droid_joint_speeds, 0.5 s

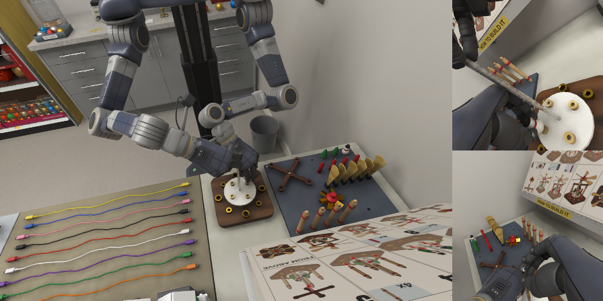R joints 26 57 -60 81 83 -68 14, 503 37 233, -40 51 -76, 79 62 1, 1, tips 15 40 124, 24 56 125, 6 56 126, -10 43 56, -22 42 51. L joints 13 38 -75 92 -10 -107 82, 482 76 87, 8 18 -98, -86 -48 -16, 8, tips 14 -33 124, 25 -56 126, 6 -55 126, -10 -43 56, -22 -42 51. Torso joints 617. Base. Camera 883 -16 708, -65 5 -76, 19 98 -9

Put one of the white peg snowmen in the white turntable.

[0.00, 0.00, 0.00, 0.00, 0.00, 0.00, 0.00, 1.00, 0.000, 0.000, 0.000, 0.000, 0.000, 0.000, 0.000, 0.000, 0.000, 0.000, 0.000, 0.000, 0.000, 0.000, 0.000, 0.00, -0.01, 0.00, -0.02, 0.00, 0.01, 0.01, 1.00, 0.003, -0.011, -0.005, -0.001, 0.004, -0.004, 0.001, 0.003, -0.003, 0.000, 0.000, 0.000, 0.000, 0.000, 0.000, 0.000, 0.000, 0.000, 0.000]
